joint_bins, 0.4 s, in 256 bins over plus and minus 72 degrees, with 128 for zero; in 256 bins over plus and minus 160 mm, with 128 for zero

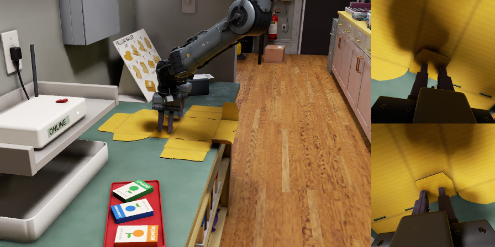R joints 11 0 -32 53 -5 -59 -46, 411 -85 829, 7 -1 -100, 99 -13 8, 22. L joints 11 0 -32 53 -7 -59 -44, 410 83 829, 7 1 -100, -99 -14 -7, 22. Torso joints 718. Base. Camera 62 1352 1350, 20 -91 -36, -98 -21 0

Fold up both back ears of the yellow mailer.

129 128 128 126 128 129 128 60 128 128 128 126 128 129 128 60 128 128 128 128
